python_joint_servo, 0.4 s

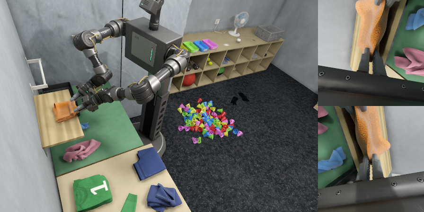R joints 98 -8 -143 106 -81 -53 149, 602 -146 1098, 85 -18 -50, 47 -18 86, 7. L joints 86 9 -122 94 -7 -48 32, 638 -51 1097, 75 -44 -50, -47 18 -86, 9. Torso joints 935. Base. Camera 1062 803 2058, -61 -39 -69, -64 75 15
right.servo_j([1.710, -0.137, -2.494, 1.856, -1.410, -0.926, 2.600])
right.gripper.move(0.007)
left.servo_j([1.496, 0.159, -2.125, 1.640, -0.121, -0.845, 0.559])
left.gripper.move(0.009)
torso.move(0.935)
base.move(0.000, 0.000, 0.000)

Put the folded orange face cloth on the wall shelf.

right.servo_j([1.677, -0.148, -2.507, 1.830, -1.416, -0.940, 2.610])
right.gripper.move(0.005)
left.servo_j([1.482, 0.151, -2.159, 1.627, -0.067, -0.850, 0.538])
left.gripper.move(0.004)
